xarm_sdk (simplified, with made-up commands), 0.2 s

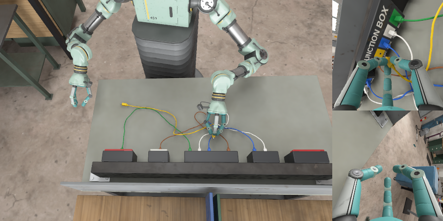R 595 -309 996, 77 -4 -63, 27 -88 39, 29, tips 0 -23 147, 19 11 147, -20 11 147. L 593 352 941, 85 6 -53, -20 -88 -43, 9, tips 0 15 146, 7 -4 144, -13 -7 146. Base. Camera 987 297 1988, -40 -16 -90, -23 97 -7
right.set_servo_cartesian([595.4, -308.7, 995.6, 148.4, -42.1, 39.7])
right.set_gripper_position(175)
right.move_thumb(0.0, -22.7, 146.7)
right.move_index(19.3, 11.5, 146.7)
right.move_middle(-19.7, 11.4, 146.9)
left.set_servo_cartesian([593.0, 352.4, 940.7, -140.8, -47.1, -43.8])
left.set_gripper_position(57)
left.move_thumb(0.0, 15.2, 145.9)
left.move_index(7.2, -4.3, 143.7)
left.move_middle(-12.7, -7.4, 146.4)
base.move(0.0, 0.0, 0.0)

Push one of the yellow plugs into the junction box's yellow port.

right.set_servo_cartesian([595.6, -308.8, 995.4, 148.5, -42.2, 39.7])
right.move_thumb(0.0, -22.5, 146.7)
right.move_index(19.6, 11.6, 146.8)
right.move_middle(-19.6, 12.1, 147.0)
left.set_servo_cartesian([612.7, 377.3, 921.7, -140.9, -47.1, -36.5])
left.set_gripper_position(0)
left.move_thumb(0.0, 10.7, 144.4)
left.move_index(6.7, -3.8, 143.2)
left.move_middle(-8.6, -2.2, 143.6)
base.move(-0.2, 0.0, 0.0)
